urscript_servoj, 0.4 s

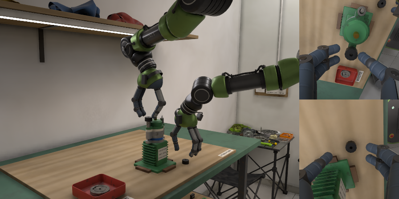R joints -19 12 66 -24 -43 -141, 572 -87 64, 0 0 -100, -99 12 0, 60, tips 0 -39 145, 12 38 147, -12 38 147. L joints -16 49 30 15 -112 25, 642 40 207, 6 1 -100, -99 -13 -6, 32, tips 0 25 145, 12 -25 146, -12 -24 146. Torso joints 834. Base. Camera 60 715 366, 64 -76 -12, -76 -65 0
servoj([-0.3303, 0.2072, 1.1548, -0.4267, -0.7571, -2.4647]) # right
rq_move(133) # right
set_thumb([0.000, -0.039, 0.145]) # right
set_index([0.012, 0.038, 0.147]) # right
set_middle([-0.012, 0.038, 0.147]) # right
servoj([-0.2763, 0.8608, 0.5149, 0.2549, -1.9539, 0.4373]) # left
rq_move(190) # left
set_thumb([0.000, 0.025, 0.145]) # left
set_index([0.012, -0.025, 0.146]) # left
set_middle([-0.012, -0.024, 0.146]) # left
set_torso([0.834])
set_base([0.000, 0.000, 0.0000])

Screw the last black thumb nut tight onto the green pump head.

servoj([-0.3300, 0.2080, 1.1534, -0.4268, -0.7567, -2.4648]) # right
rq_move(132) # right
set_index([0.012, 0.039, 0.147]) # right
servoj([-0.2005, 0.6040, 0.9923, 0.6818, -1.6498, 1.4994]) # left
set_index([0.012, -0.024, 0.146]) # left
set_base([0.000, 0.000, 0.0002])
